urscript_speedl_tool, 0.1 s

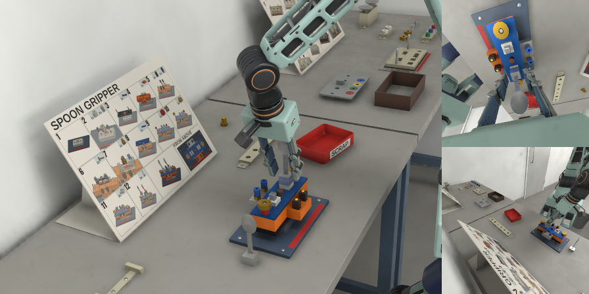R 81 689 1136, 17 94 29, -87 0 49, 41. Base. Camera 814, -4 48 87, 100 8 0

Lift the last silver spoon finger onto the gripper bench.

speedl(in_tool([0.011, -0.005, 0.054, 0.00, 0.00, 0.00]), a=5)
rq_move(178)
set_base([0.000, 0.000, 0.00])
